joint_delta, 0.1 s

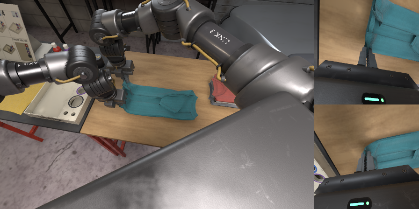R joints 91 1 -112 64 -74 7 6, 596 -84 74, 2 -7 -100, -53 -84 5, 4. L joints 84 5 -100 100 -71 -18 -30, 482 -14 73, 18 -17 -97, -53 -84 5, 4. Torso joints 750. Base. Head -25 60. Camera 110 -30 629, 45 -21 -87, -42 -91 0

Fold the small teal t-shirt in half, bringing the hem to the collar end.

R497514505523507489508496 L509487481499509500512496 T508 B500500500
